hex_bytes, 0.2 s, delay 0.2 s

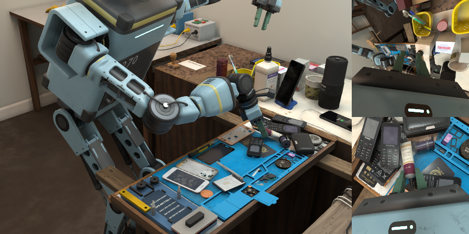R 308 738 1272, 48 88 1, 2 0 -100, 25. L 343 473 1673, -29 84 -47, 89 41 19, 29. Base. Camera 1535, 0 47 88, 100 0 0

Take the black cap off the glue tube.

82080C66B87685C7BFCBF6056DF8C483779CB2EB61800800800
